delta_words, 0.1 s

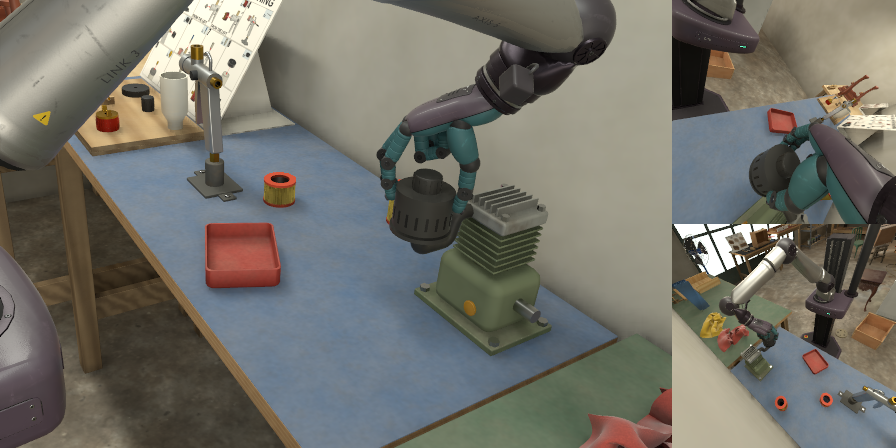R 130 337 703, 0 100 1, -92 0 40, 61, tips 13 8 124, 24 84 126, 6 84 125, -11 43 56, -22 42 51. Camera 507, 4 48 88, 100 -8 0

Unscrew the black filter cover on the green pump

R near 2 tipnear 1 ccw 4 open 5t500497500i500504500m500504500r500500500l500500500
